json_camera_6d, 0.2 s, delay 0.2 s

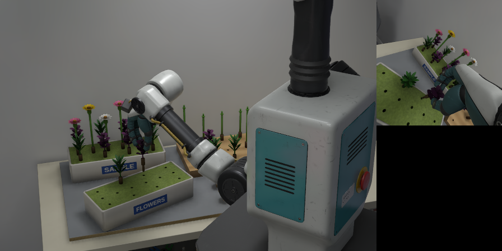R -125 48 1697, 3 89 45, -60 -35 72, 25, tips 15 26 124, 23 67 125, 6 65 125, -10 43 56, -22 42 51. Base. Camera 989, -2 -89 -46
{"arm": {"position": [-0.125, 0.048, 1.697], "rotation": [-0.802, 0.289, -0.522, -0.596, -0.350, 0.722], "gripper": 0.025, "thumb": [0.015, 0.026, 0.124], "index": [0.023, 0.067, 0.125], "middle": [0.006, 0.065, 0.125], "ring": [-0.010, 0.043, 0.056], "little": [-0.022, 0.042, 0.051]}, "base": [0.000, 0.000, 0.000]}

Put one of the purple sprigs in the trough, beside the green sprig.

{"arm": {"position": [-0.126, 0.051, 1.699], "rotation": [-0.803, 0.288, -0.522, -0.595, -0.350, 0.723], "gripper": 0.010, "thumb": [0.015, 0.037, 0.121], "index": [0.023, 0.061, 0.124], "middle": [0.006, 0.060, 0.123], "ring": [-0.010, 0.042, 0.056], "little": [-0.021, 0.042, 0.051]}, "base": [0.000, 0.000, 0.000]}
